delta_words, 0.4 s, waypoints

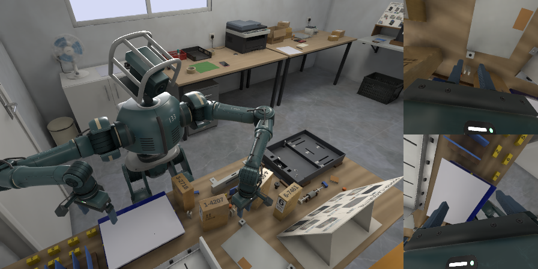R -367 685 445, 0 100 0, -95 0 32, 110. L 155 794 527, 1 100 0, -78 1 -63, 35. Base. Camera 1673, -1 61 79, 100 2 0

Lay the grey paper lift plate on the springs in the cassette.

R right 0 L right 1 down 82 away 2 tipnear 1 B500500500
